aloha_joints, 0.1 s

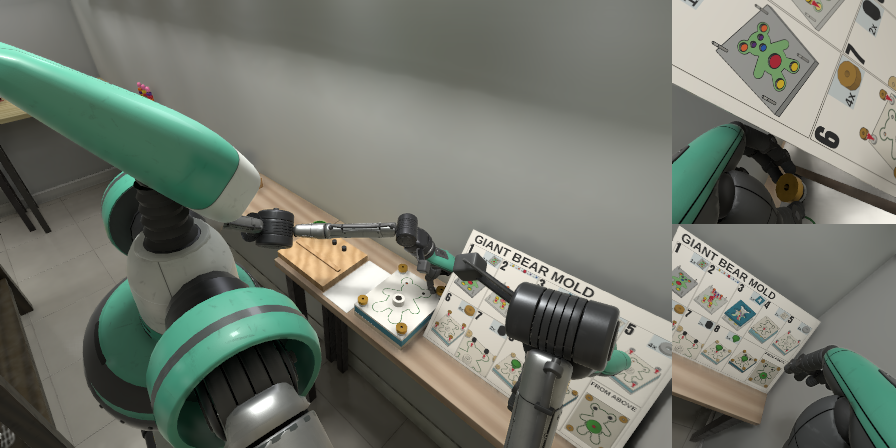R joints 2 66 46 128 78 -106 20, 338 -400 369, 0 0 -100, 100 0 0, 96, tips 15 -12 123, 21 106 124, 4 106 125, -13 107 122, -28 104 102. L joints 52 8 -54 71 33 -63 17, 579 -45 68, -1 0 -100, -86 51 1, 25, tips 16 -28 124, 24 -68 125, 6 -67 125, -10 -40 62, -21 -40 56. Torso joints 347. Base. Camera -12 -479 810, 42 68 -60, 83 -55 -3
[0.910, 0.148, -0.941, 1.243, 0.576, -1.108, 0.293, 0.26, 0.016, -0.028, 0.124, 0.024, -0.068, 0.125, 0.006, -0.067, 0.125, -0.010, -0.040, 0.062, -0.021, -0.040, 0.056, 0.036, 1.148, 0.803, 2.232, 1.369, -1.858, 0.348, 1.00, 0.015, -0.012, 0.123, 0.021, 0.106, 0.124, 0.004, 0.106, 0.125, -0.013, 0.107, 0.122, -0.028, 0.104, 0.102, 0.347, 0.000, 0.000, 0.000]

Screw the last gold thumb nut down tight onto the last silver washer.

[0.895, 0.052, -0.962, 1.235, 0.238, -1.301, 0.843, 0.23, 0.015, -0.026, 0.124, 0.024, -0.064, 0.125, 0.006, -0.063, 0.125, -0.010, -0.040, 0.066, -0.021, -0.039, 0.060, 0.037, 1.150, 0.802, 2.231, 1.370, -1.858, 0.349, 1.00, 0.015, -0.012, 0.123, 0.021, 0.106, 0.124, 0.004, 0.106, 0.125, -0.013, 0.107, 0.122, -0.028, 0.104, 0.102, 0.346, 0.000, 0.000, 0.000]
